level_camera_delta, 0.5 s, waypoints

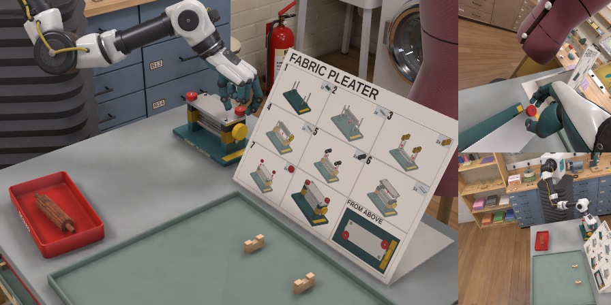R 19 670 1291, -1 100 -1, 95 1 -30, 32, tips 14 23 124, 24 71 125, 6 71 125, -10 40 63, -21 39 58. Base. Camera 786, 0 52 85, 100 0 0

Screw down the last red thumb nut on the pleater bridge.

R501499499501385499500t500500500i500500500r500500503l500500501 B500500500
